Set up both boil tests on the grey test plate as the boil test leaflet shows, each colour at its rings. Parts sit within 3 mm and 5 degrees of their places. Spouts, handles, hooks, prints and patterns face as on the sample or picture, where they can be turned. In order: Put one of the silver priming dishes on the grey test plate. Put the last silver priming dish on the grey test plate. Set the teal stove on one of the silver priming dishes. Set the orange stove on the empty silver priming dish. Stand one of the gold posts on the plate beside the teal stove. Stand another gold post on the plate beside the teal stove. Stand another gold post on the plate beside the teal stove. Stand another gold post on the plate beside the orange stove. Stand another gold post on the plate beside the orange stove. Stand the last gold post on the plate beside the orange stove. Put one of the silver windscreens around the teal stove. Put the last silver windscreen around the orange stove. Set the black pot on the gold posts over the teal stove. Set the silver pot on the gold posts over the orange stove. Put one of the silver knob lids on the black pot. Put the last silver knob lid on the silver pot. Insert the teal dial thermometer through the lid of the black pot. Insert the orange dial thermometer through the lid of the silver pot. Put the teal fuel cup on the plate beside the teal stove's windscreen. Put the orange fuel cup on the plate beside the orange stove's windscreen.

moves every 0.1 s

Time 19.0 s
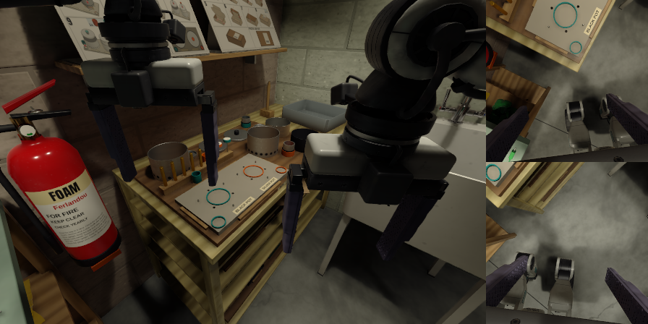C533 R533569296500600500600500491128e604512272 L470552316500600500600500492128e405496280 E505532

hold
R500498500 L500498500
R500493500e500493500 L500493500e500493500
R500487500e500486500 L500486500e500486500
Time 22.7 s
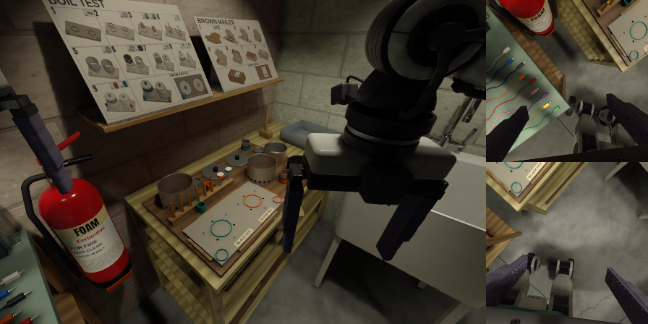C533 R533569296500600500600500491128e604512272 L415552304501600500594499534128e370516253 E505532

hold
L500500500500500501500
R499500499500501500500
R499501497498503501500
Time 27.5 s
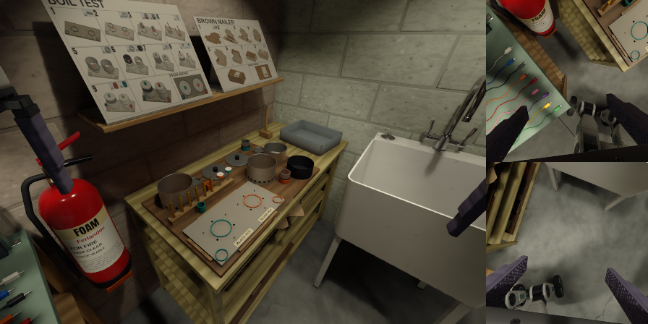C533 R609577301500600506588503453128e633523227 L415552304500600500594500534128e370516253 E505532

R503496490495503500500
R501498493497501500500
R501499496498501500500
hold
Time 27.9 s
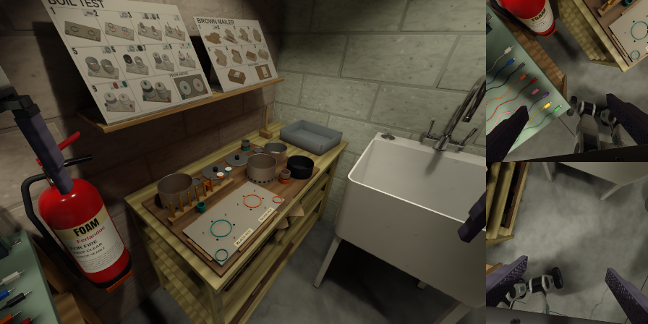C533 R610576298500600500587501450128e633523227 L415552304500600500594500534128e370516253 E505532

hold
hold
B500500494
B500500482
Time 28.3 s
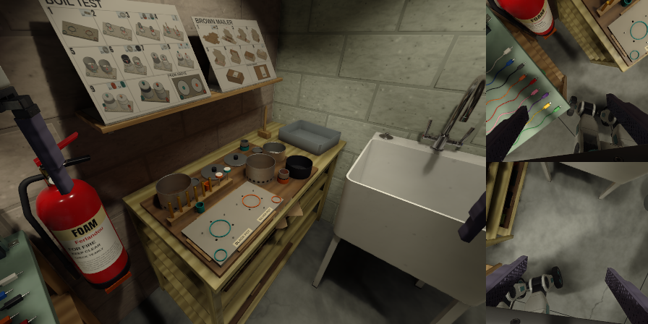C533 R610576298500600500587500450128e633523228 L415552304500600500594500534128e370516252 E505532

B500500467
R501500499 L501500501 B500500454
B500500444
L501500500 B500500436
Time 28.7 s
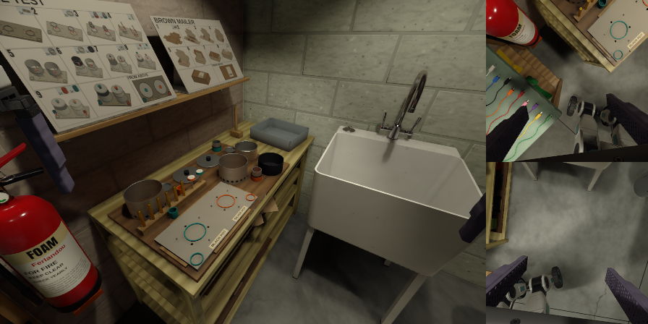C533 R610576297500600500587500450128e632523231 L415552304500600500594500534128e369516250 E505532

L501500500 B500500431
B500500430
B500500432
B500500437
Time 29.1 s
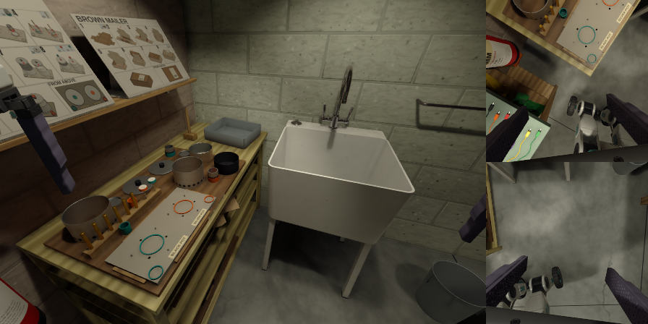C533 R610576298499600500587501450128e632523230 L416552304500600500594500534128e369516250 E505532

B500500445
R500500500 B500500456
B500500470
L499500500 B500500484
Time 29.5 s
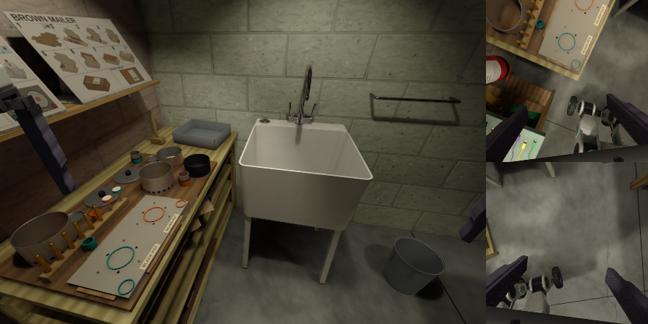C533 R610576298499600500587501450128e633523228 L415552304500600500594500534128e370516253 E505532

R499500501 L498500499 B502500495
B509500498
B518500496
B527500492
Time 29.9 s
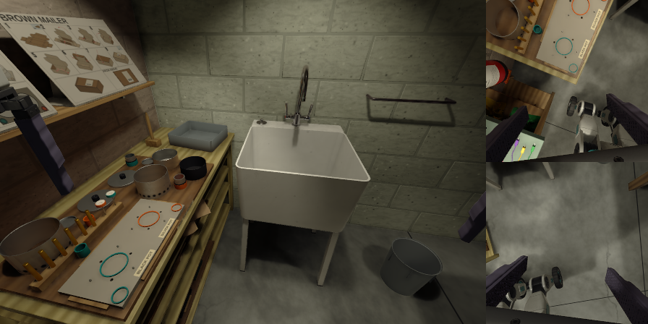C533 R610576298500600500587500450128e633523227 L415552304500600500594500534128e370516251 E505532

B536500489
B544499487
B551499485
B557499483
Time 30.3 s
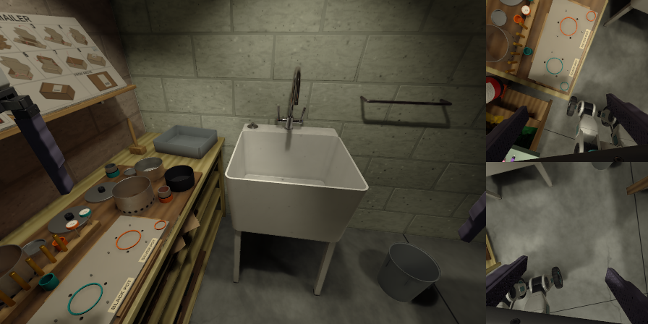C533 R610576298500600500587500450128e633523225 L415552304500600500594500534128e370516249 E505532

B561499482
B564499481
B566499480
L501500501 B567499480
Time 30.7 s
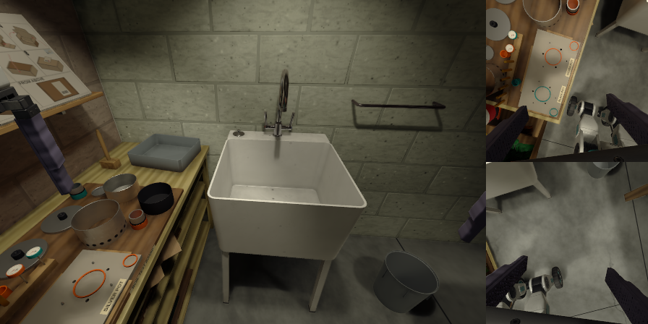C533 R610576298500600500587500450128e633523225 L415552304500600500594500534128e370516248 E505532

B567499480
B565499481
L500500499 B562499482
B557499483
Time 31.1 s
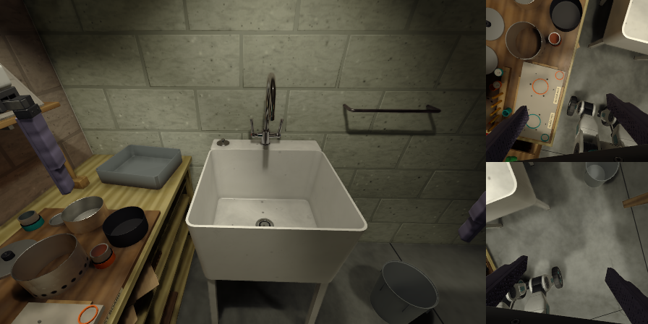C533 R610576298500600500587500450128e633523225 L415552304500600500594500534128e370516249 E505532

B551499485
L500499499 B545499487
B538499489
B529500491
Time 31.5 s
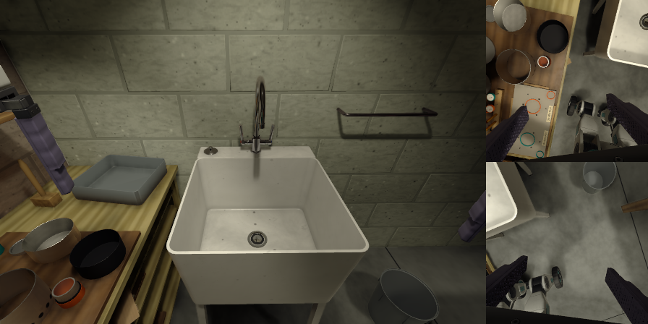C533 R610576298500600500587500450128e633523226 L415552304500600500594500534128e370516251 E505532

B520500494
B511500497
hold
B500500504
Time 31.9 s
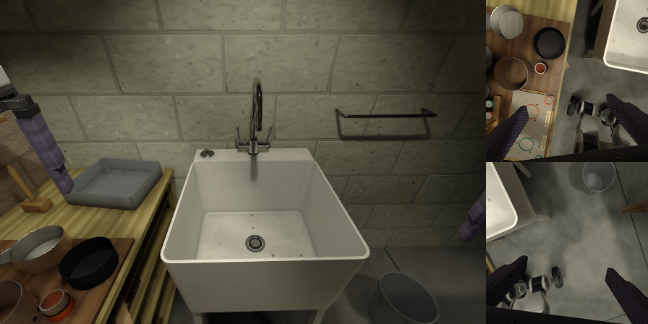C533 R610576298500600500587500450128e633523227 L415552304500600500594500534128e370516253 E505532

B500500511
B501500517
B502500523
R499500501 L499500500 B502500529
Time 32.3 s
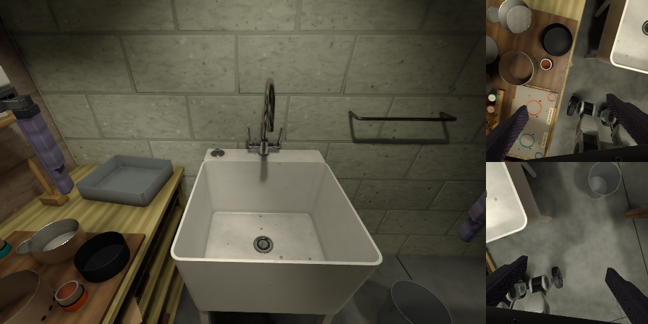C533 R610576298500600500587500450128e633523226 L415552304500600500594500534128e371516254 E505532

B503500534
B503500539
L500500500 B503500544
R500500500500499500500 B503500550
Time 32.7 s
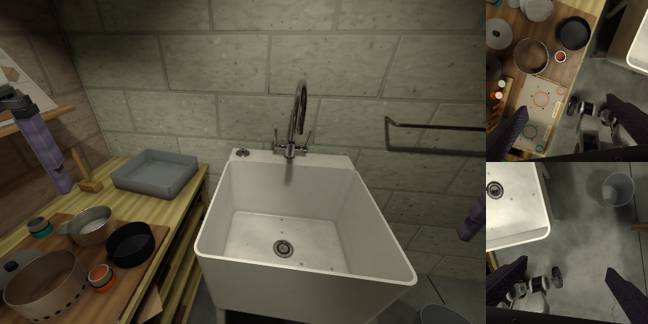C533 R610576298500600500587500450128e633522225 L415552304500600500594500534128e371516255 E505532

L499500499 B504500554
B504501558
B504501563
R499500500 B504500567
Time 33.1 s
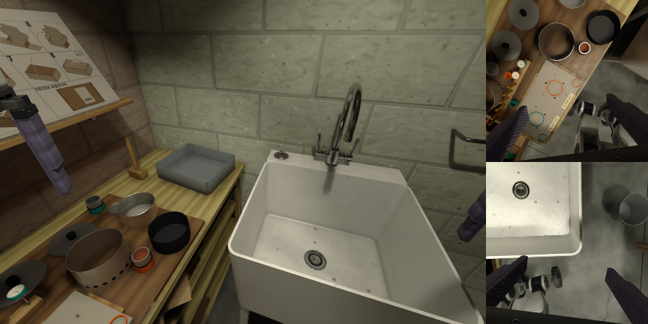C533 R610576298500600500587500451128e633522224 L415552304500600500594500534128e371516256 E505532

B505500570
B505500573
R500500501 B505500575
B505500578
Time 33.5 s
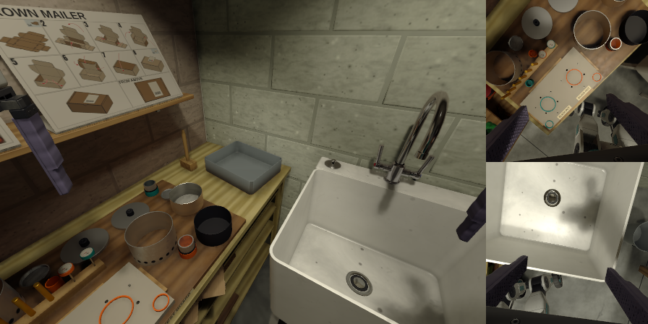C533 R610576298500600500587500451128e633522224 L415552304500600500594500534128e371516256 E505532

B506501580
B506501581
B506500582
B505500583
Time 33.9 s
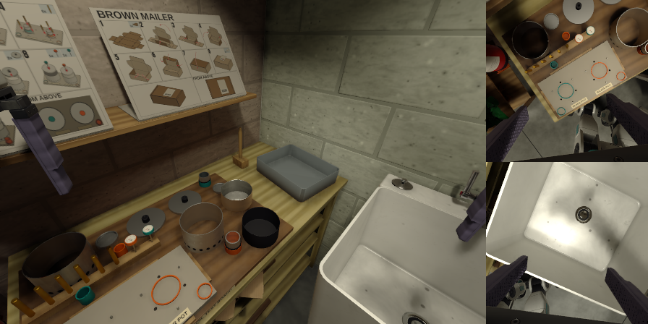C533 R610576298500600500587500451128e633522223 L415552304500600500594500534128e371516257 E505532

L500500499 B505501584
B506501583
L499500500500499500500 B506500582
B505500581
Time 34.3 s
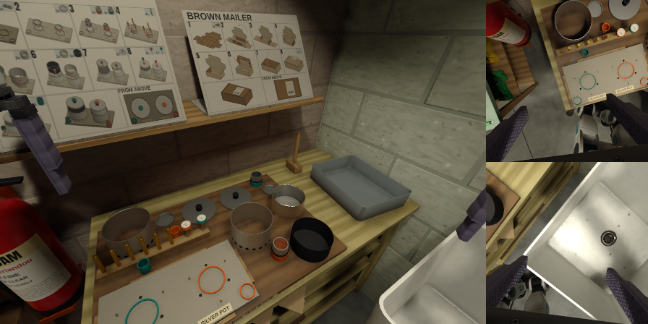C533 R610576298500600499587500451128e633522223 L415552304500600500594500535128e371516256 E505532

B505500580
B505501578
B505501576
B505500573
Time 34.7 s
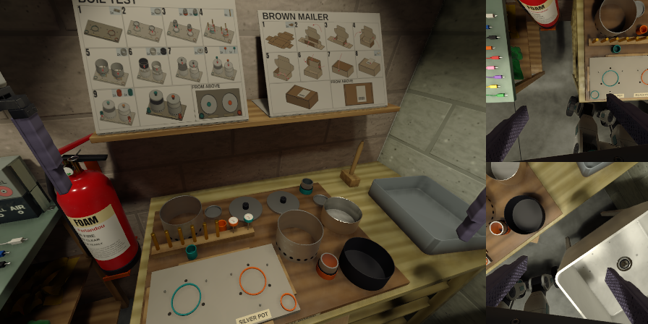C533 R610576298500600499587500451128e633522224 L415552304500600500594500535128e371516256 E505532

B505500570
L501500500 B505500566
B504500563
B504500559
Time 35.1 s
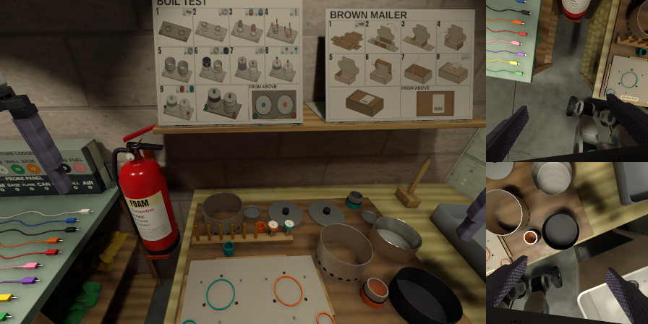C533 R610576298500600500587500451128e633522225 L415552304500600500594500535128e371516255 E505532

B504500554
B503500549
B503501545
R500500499 B503501540
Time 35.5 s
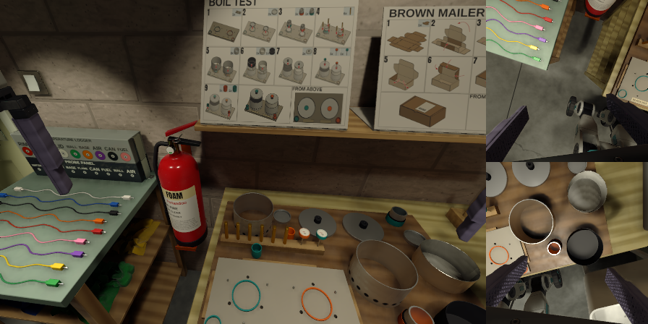C533 R610576298500600500587500451128e633522226 L415552304500600500594500535128e371516255 E505532

R500500499 B502500534
L501500501 B502500528
L501499500500501500500 B502500523
B501500517
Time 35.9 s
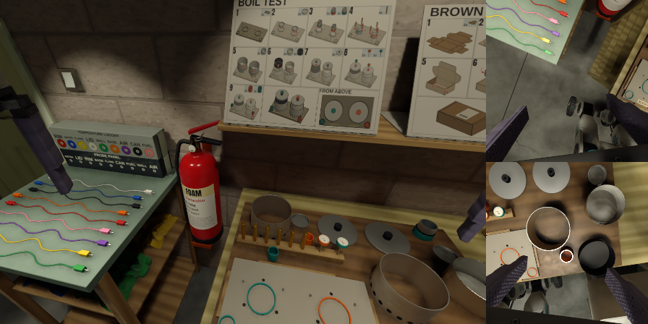C533 R610576298500600500587500451128e633522227 L415552304500600500594500534128e370516254 E505532

R501500500 L501500501 B500500511
L501500500 B500500505
hold
R500500500
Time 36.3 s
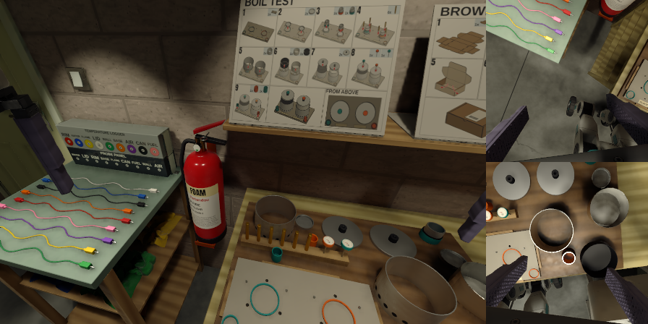C533 R610576298500600500587500451128e633523228 L415552304500600500594500534128e370516253 E505532

hold
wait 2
E496498
E476487
E448471
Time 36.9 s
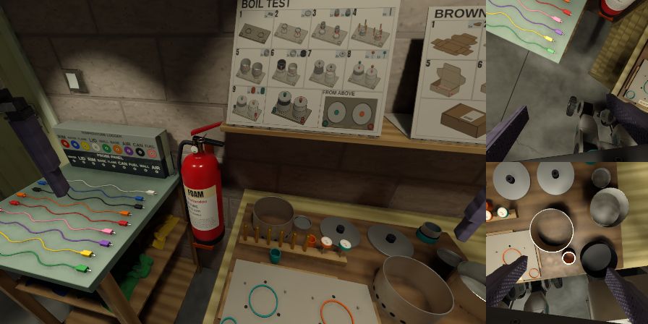C532 R608576301500600500588500453128e633523231 L413552302500600500593500537128e369517249 E503532

E424458
E420456
E438466
hold
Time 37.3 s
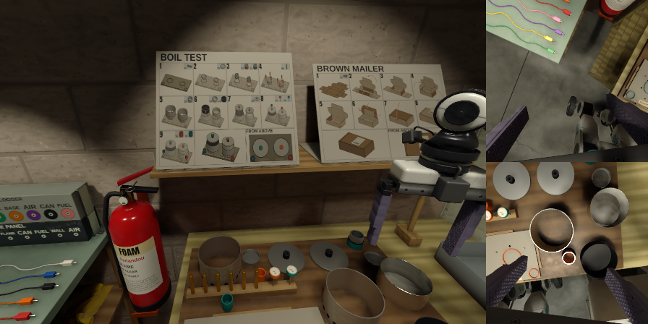C522 R580580330500600500598500483128e625527272 L394556271500600500577500564128e369521208 E485522

hold
hold
hold
hold
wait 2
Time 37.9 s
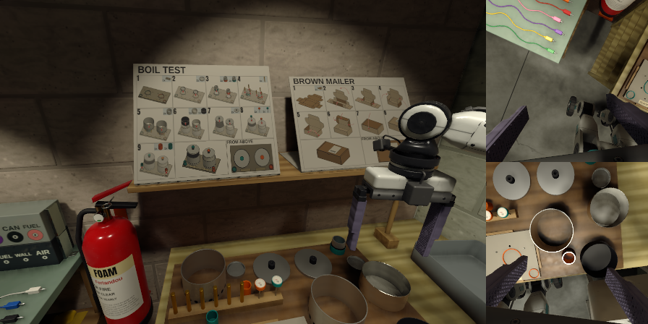C520 R574581334500600500599500488128e622528278 L392557265500600500573500568128e370521201 E482520

E497511
E490536
E480567
E474588
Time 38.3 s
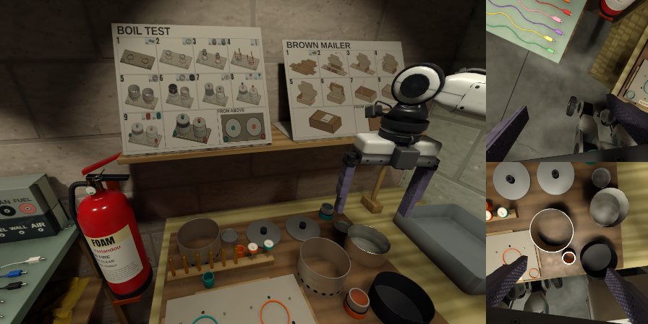C531 R569577339500600500600500493128e619524285 L390553260500600500570500572128e371517194 E479530

E473590
E479569
hold
hold
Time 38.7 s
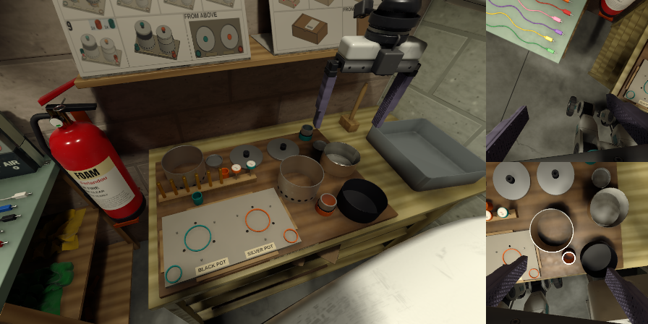C547 R559571347500600500600500502128e614517298 L387547253500600500563500577128e375511186 E474546

hold
hold
hold
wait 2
R505504513e498504504
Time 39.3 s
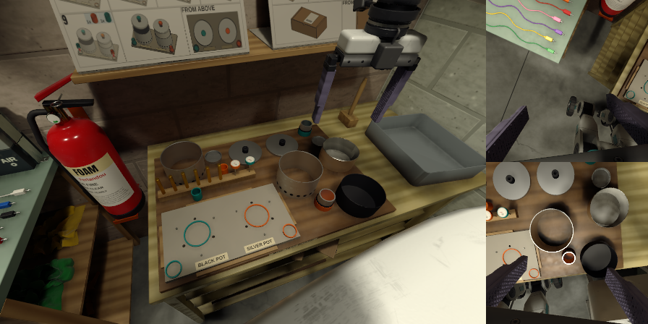C547 R559570348500600500600500502128e614517298 L387546253500600500563500578128e375511186 E474547

R509508527501500500489e495505508
R511517535502500500500e494506509
R513525539504500500477e494509510
R514530540506500500500e496511508
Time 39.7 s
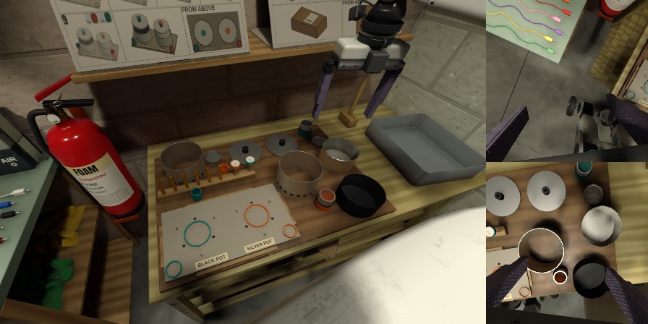C547 R564579364500600503600500502116e611520303 L387546253500600500563500578128e375511186 E474547

R513532540508500500466e496509507
R512532540509500500500e496507506
R512533539509500500488e495510508
R512534538509500500500e495513508
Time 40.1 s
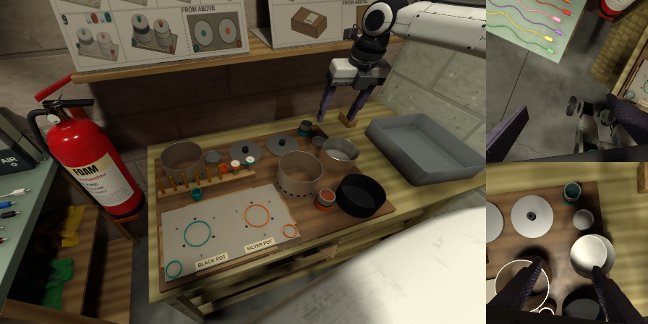C547 R570594381500599515600500502081e609524306 L387546253500600500563500578128e375511186 E474547

R512535538509500500500
R511536537509500500500
R510537535509500501500
R510538533509500501500
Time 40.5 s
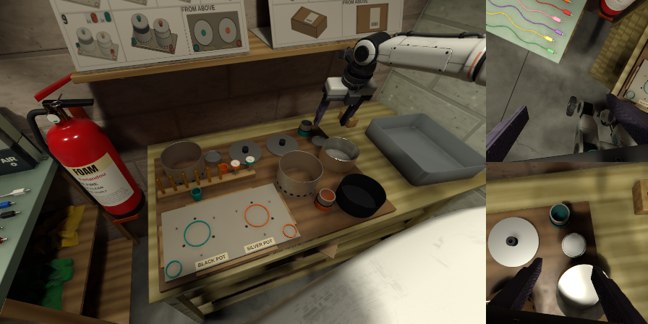C547 R575610397499596526600500502081e605529311 L387546253500600500563500578128e375511186 E474547

R509539531508500500500
R508540526506500500500
R506539521504500500500
R504533514
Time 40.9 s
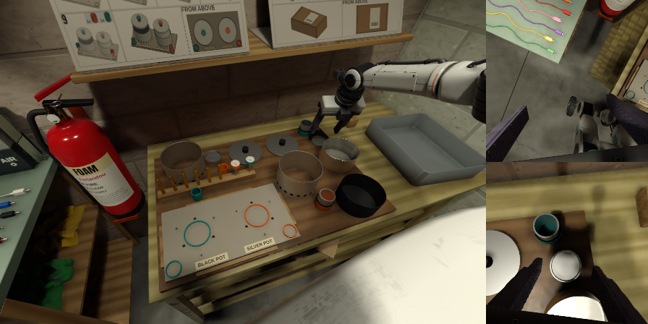C547 R578627407500595533600500502081e598536316 L387546253500600500563500578128e375511186 E474547

R501525507502500500500
R500514503
hold
hold
hold
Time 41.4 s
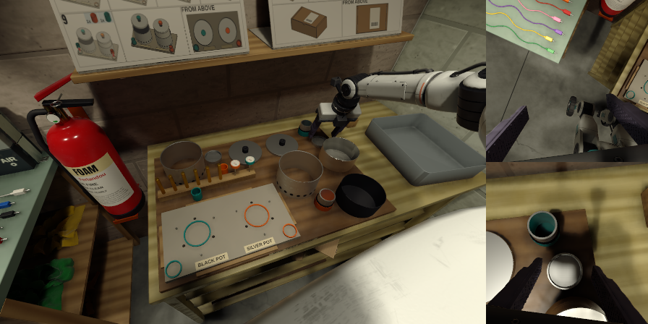C547 R578632408500594534600500502081e595540318 L387546253500600500563500578128e375511186 E474547

R499506500e496500503
R498513501
R499515500
R500513500
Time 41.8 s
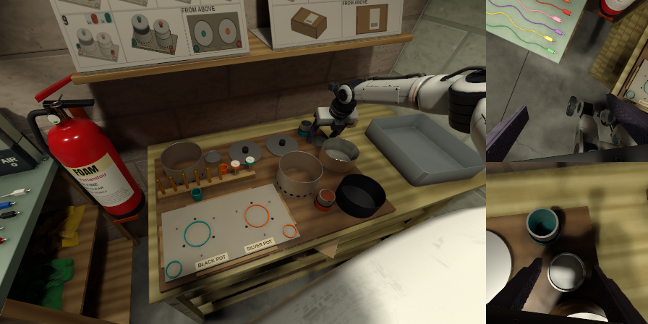C547 R578637408500594534600500502081e593542319 L387547253500600500563500578128e375511186 E474547

R500508500
hold
hold
R500499500500500501478
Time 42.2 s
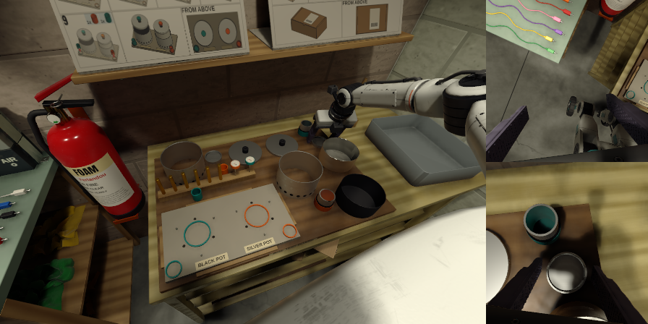C547 R578639408500594534600500502081e592543319 L387547253500600500563500578128e375511186 E474547

hold
R500500500500500500500
R500501500
hold
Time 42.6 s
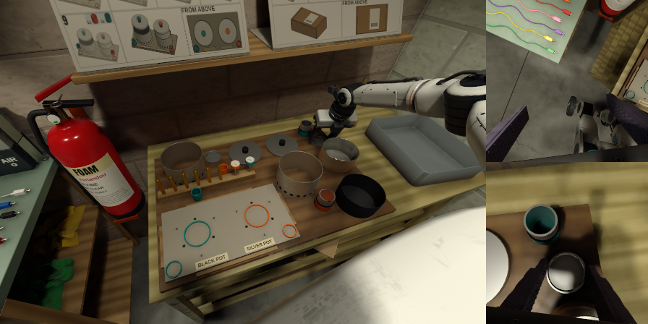C547 R578639409499594534600500502063e592543319 L387547253500600500563500578128e375511186 E474547

hold
R500499500
R500493500
R499485500
R495474502
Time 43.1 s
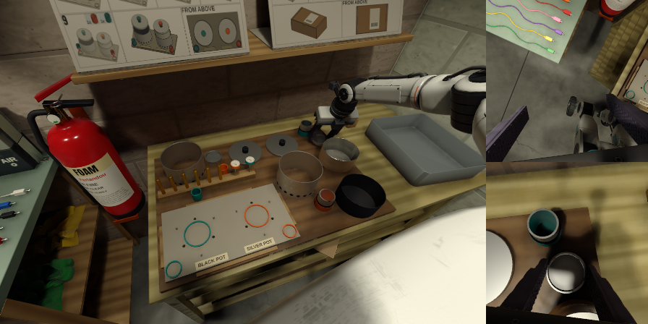C547 R577635408499594534600500502063e593541319 L387547253500600500563500578128e375511186 E474547

R489466503
R478463495e504478498 Le500501500
R468466486
R464473477
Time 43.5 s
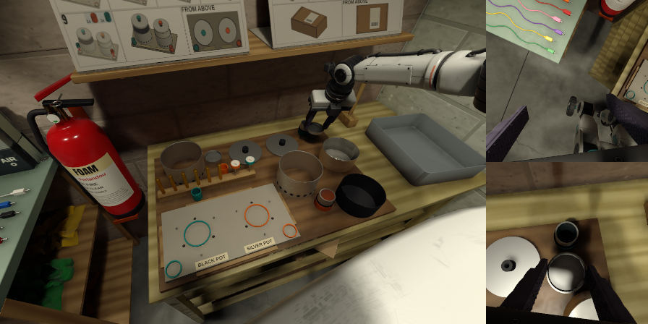C547 R566619405499594535600500502063e596532317 L387546253500600500563500578128e375511186 E474547

R462481472e509493494
R461486469
R461490467
R460493466
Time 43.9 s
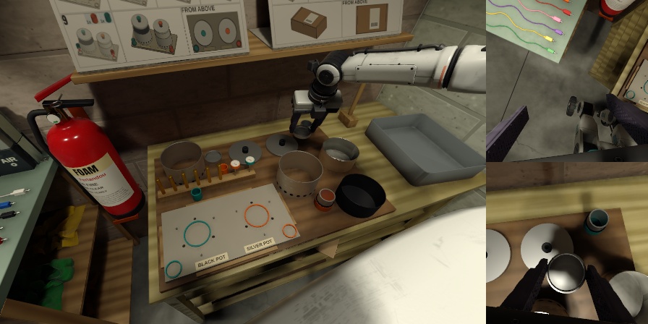C547 R549613391499594535600500502063e599530315 L387546253500600500563500578128e375511186 E474547

R461495466
R461498465e491493505
R461499465e489492506
R462500465e485493508
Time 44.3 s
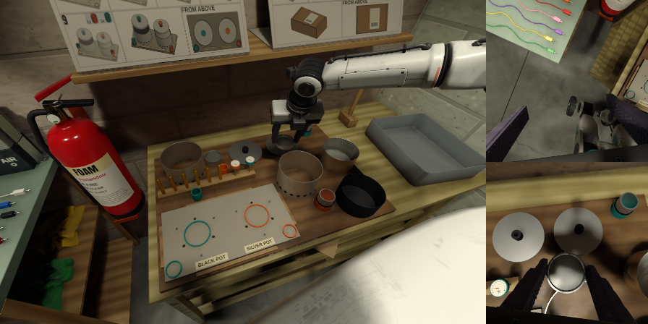C547 R532612376499594535600500502063e596527317 L387546253500600500563500578128e375511186 E474547

R463502464
R462503464
R462503463
R463504463e473496511
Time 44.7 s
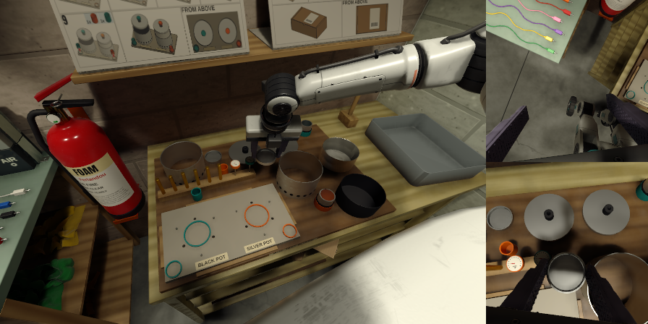C547 R515613359499594535600500502063e587526321 L387546253500600500563500578128e375511186 E474547

R463506464e469495511
R463506464
R463507463
R464508463
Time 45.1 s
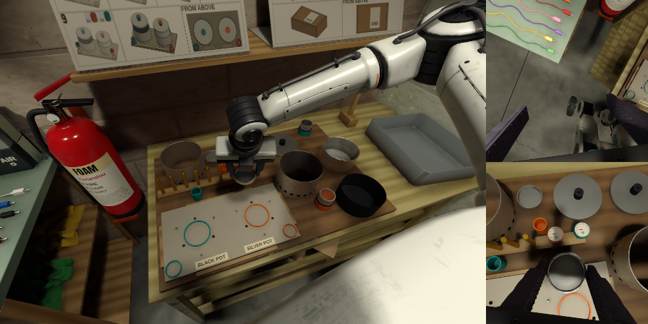C547 R498615343500594535600500502063e571524326 L387546253500600500563500578128e375510186 E474547

R464509464e456502506
R464511464
R464511464
R465513464
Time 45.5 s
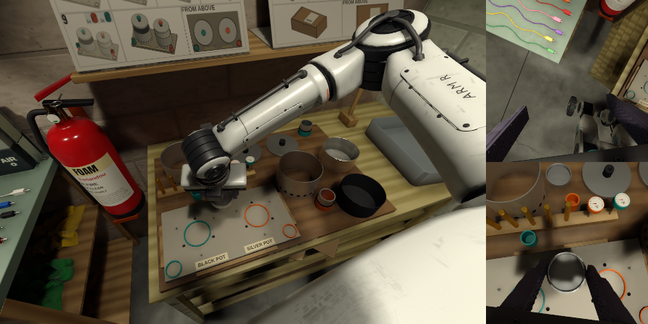C547 R482620327500594534600500502063e550527328 L387546253500600500563500578128e375511186 E474547

R466515464
R468516467e457513492
R472518472e461513490
R481518480
